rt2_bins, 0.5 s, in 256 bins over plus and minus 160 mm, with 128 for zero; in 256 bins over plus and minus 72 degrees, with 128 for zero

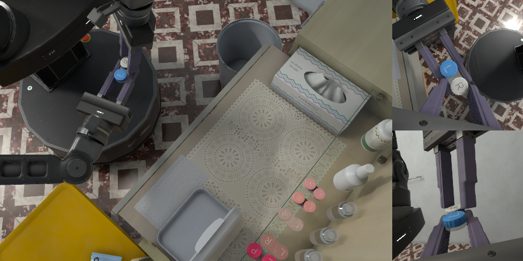R 395 -3 196, -33 95 0, 95 33 0, 28. L 398 9 227, -8 -24 -97, -91 42 -3, 37. Camera 796 -217 961, -22 25 -94, 76 65 0

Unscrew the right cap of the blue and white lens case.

0 128 128 128 128 128 128 255 128 127 124 151 120 122 170
